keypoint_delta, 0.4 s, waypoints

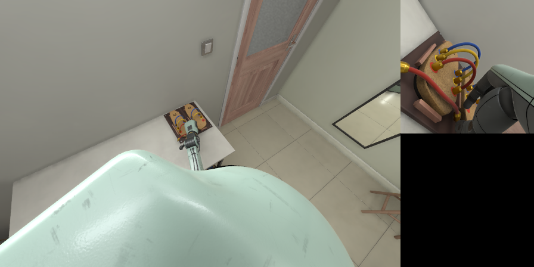R -47 855 531, 29 85 43, -40 -30 87, 13, tips 20 33 149, 21 79 150, 8 52 90, -14 48 80. Base. Head 43 60. Camera 1721, 0 87 50, 100 0 0

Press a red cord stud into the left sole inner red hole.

R499513502495501504496499504t500500500i500500500m500500500r500500500 B500500500
